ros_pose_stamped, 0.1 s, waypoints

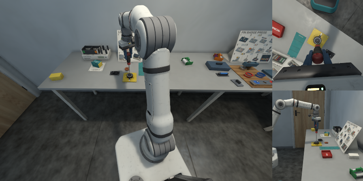R 621 -6 209, 2 0 -100, -30 95 -1, 31. Base. Camera -2 127 567, 62 -19 -76, -30 -95 0
pose: {position: {x: 0.6207, y: -0.0062, z: 0.2091}, orientation: {x: -0.150, y: 0.989, z: -0.002, w: 0.009}}
gripper: {position: 0.0312}
base: {forward: 0.0000, left: 0.0000, turn_left: 0.000}

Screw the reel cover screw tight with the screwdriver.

pose: {position: {x: 0.6202, y: -0.0059, z: 0.2091}, orientation: {x: -0.499, y: 0.866, z: -0.006, w: 0.008}}
gripper: {position: 0.0002}
base: {forward: 0.0002, left: 0.0000, turn_left: 0.000}
